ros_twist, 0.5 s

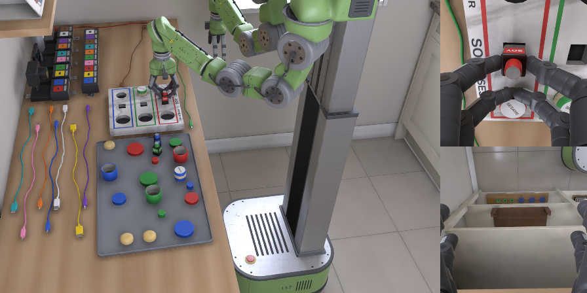R 188 -543 -4, 0 0 -100, 0 100 0, 126, tips 18 -74 147, 18 74 147, -18 74 147, -18 -74 147. L 450 -160 61, 0 0 -100, 100 1 0, 19, tips 19 18 146, 18 -18 147, -18 -8 143, -18 8 143. Base. Camera 545 1385 1157, -15 -74 -66, -98 17 3

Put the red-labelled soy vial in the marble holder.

right_twist: {linear: {x: 0.000, y: 0.000, z: 0.000}, angular: {x: 0.00, y: 0.00, z: 0.00}}
right_gripper: {position: 0.126}
right_thumb: {thumb_x: 0.000, thumb_y: 0.000, thumb_z: 0.000}
right_index: {index_x: 0.000, index_y: 0.000, index_z: 0.000}
right_middle: {middle_x: 0.000, middle_y: 0.000, middle_z: 0.000}
right_ring: {ring_x: 0.000, ring_y: 0.000, ring_z: 0.000}
left_twist: {linear: {x: 0.001, y: 0.001, z: -0.028}, angular: {x: 0.00, y: 0.00, z: 0.00}}
left_gripper: {position: 0.004}
left_thumb: {thumb_x: 0.000, thumb_y: -0.006, thumb_z: -0.001}
left_index: {index_x: 0.000, index_y: 0.006, index_z: -0.002}
left_middle: {middle_x: 0.000, middle_y: 0.008, middle_z: -0.002}
left_ring: {ring_x: 0.000, ring_y: -0.007, ring_z: -0.002}
cmd_vel: {linear: {x: 0.000, y: 0.000}, angular: {z: 0.000}}
